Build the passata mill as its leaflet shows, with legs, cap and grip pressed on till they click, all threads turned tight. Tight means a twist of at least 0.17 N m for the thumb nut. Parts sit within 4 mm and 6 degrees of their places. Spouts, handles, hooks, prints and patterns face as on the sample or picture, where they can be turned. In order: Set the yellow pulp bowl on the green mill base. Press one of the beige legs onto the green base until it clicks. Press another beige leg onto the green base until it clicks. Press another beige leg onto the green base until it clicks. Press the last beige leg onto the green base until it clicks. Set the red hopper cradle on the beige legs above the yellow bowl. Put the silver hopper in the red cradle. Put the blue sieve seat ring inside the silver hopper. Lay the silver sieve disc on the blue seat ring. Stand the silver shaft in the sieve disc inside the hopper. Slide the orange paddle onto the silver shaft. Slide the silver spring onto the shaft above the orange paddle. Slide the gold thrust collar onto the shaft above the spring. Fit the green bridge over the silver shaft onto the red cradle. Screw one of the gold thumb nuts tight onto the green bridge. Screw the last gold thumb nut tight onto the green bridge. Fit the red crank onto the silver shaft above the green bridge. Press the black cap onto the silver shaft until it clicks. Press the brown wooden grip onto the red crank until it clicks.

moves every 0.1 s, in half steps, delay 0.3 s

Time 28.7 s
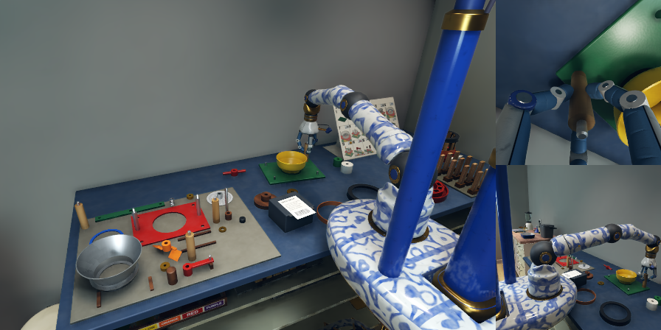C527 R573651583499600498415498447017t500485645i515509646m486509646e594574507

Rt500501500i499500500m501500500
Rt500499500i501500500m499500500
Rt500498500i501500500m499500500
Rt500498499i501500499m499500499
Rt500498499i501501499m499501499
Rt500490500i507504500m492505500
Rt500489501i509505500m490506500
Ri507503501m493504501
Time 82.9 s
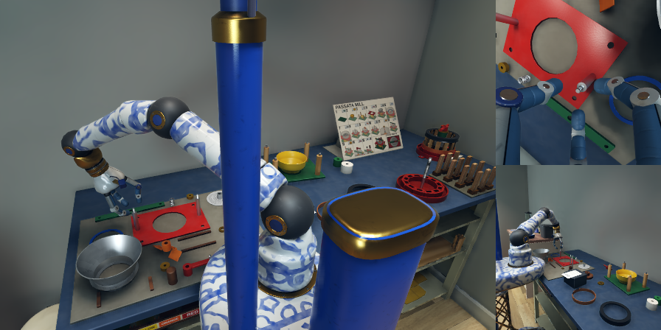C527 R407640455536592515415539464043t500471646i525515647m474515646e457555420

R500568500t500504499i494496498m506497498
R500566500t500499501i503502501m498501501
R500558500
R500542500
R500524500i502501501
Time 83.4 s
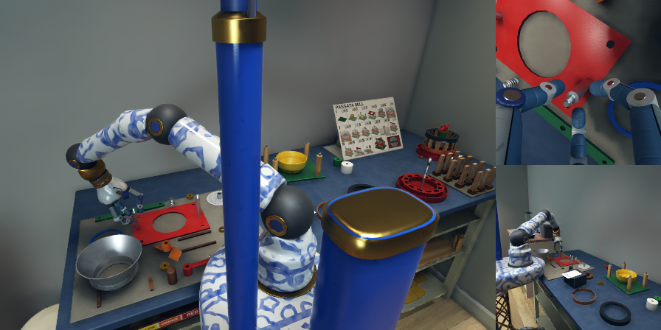C527 R408651455536592516416539463035t500473646i521512646m478513646e455560422

R501510498
hold
R502504501
hold
Ri501502501m500501501
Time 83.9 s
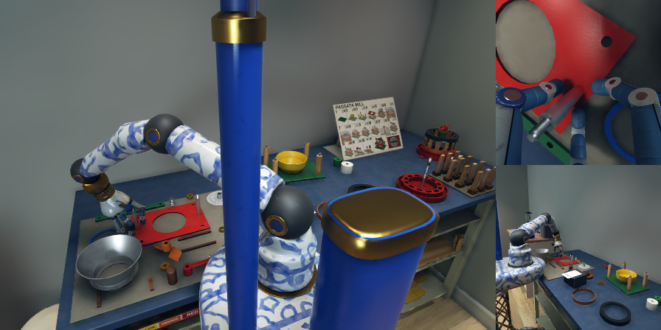C527 R407661455536592516416539463038t500473647i523513646m477513646e453565422

Ri502502501
R502506501
Ri502503501m500502501
hold
Ri502504502
hold
Rt500503500i499502501m502501501
Rt500505500i496499501m504499501
Rt500506500
Rt500506500i496499500m504498500
R504506500t500501500i495499500m505498500
Ri495499500m504498500
Ri496498500m504498500
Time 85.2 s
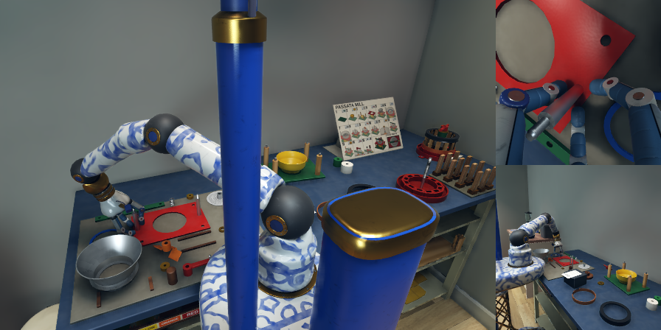C527 R407661455535592516415539463031t500477647i521511646m479512647e453565422

Ri496499500m504499500
Ri496499501m503499501
Ri497499501m503499501
Ri497499501m503499501
Ri496498500m504498500
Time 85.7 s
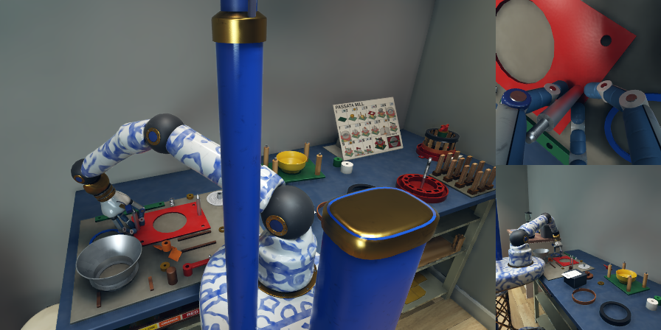C527 R408661455536592516415539463022t500478647i515508646m485508646e453565422

Ri496498500m504498500
Ri495498500m504498500
Ri500501500m504498500
Rt500508497i492496496m507496496
Rt500521490i477488483m522488483
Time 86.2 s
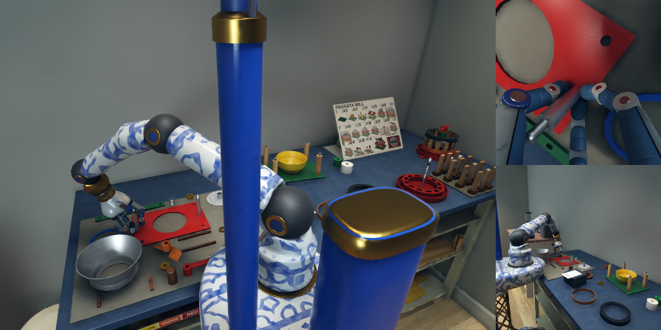C527 R408662455536592516415539463014t500478647i510505647m490505646e453565422

Rt500531482i465481467m533481468
Rt500533479i463479462m535480463
Rt500530481i467479466m532481468
Rt500524486i472482475m526484477
Rt500523487i473482476m526484478
Ri473483477m525485479
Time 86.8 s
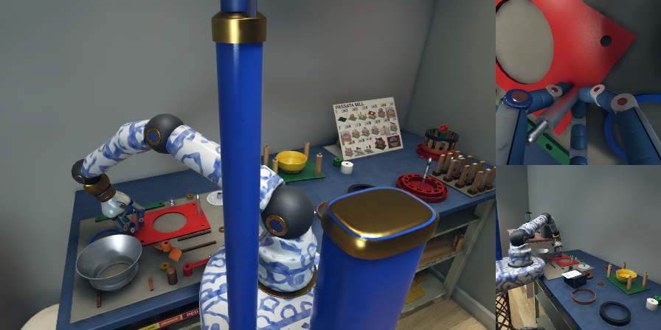C527 R408662455535592515415539463008t500481646i507505645m494504645e453565423

R500494500
R500488500
R500484500t500524487i472481475m526483477
R502482501t500527484i469479470m529481472
R500476500t500530481i467478465m532480467
R501470498t500531479i465477463m533479465
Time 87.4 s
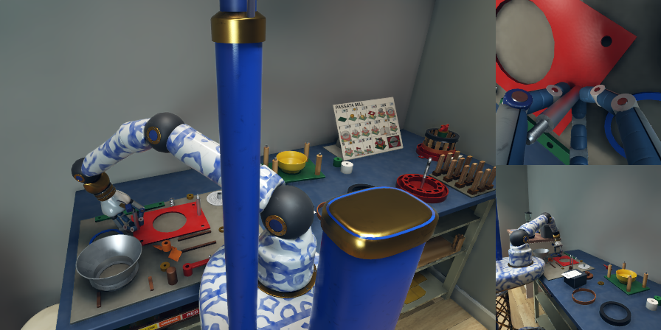C527 R407661455535592515415538463008t500481646i507505646m494505645e453564423

R501474498502500496500
R500482500t500531480
R500490500
R501494498502500496500
hold
